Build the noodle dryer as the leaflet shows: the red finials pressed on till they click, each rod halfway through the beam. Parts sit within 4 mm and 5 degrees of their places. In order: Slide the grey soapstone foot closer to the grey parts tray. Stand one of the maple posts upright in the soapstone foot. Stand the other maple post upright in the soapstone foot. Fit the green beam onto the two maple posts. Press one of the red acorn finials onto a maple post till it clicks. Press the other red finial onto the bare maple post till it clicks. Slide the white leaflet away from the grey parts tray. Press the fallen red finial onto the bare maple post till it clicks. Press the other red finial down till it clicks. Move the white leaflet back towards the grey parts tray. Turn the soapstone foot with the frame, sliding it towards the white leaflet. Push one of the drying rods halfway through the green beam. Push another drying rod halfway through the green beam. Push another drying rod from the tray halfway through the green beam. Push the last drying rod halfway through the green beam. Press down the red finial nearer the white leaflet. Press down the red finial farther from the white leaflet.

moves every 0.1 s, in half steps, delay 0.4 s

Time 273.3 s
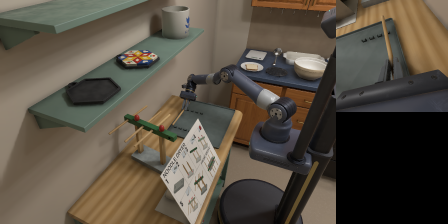C536 R520743593468567433410500544010e588664575

R514442419496504493500
R514440412496504493500
R514440412497504495500
R514440412497504495500
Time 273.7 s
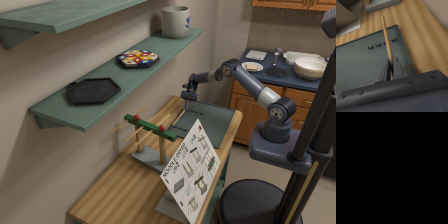C536 R522735580468567433411503546010e589648568

R515440413496504493500
R513440414496504493500
R513440414496504493500
R513442414497504495500
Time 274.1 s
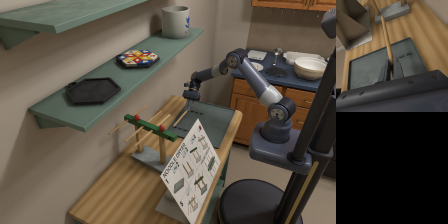C536 R524722561468567433413508549010e592630556

R514440412495504496500
R513442414494504494500
R511444416496504493500
R511448418497502495500
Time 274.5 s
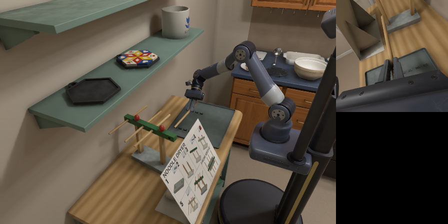C536 R527711544469566432415513552010e596619547

R506460426497502495500
R499476437
R492492456497502499500
R489500471
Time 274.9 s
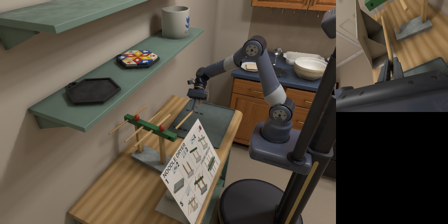C536 R529698525469566431418518554010e603608533

R494502487
R501500497500500500500
hold
hold
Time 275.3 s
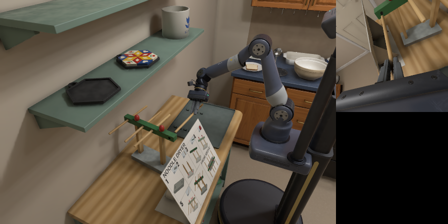C536 R528695512470565431419521555010e606604525

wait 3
R501500502
hold
R503500501
hold
hold
R498498497
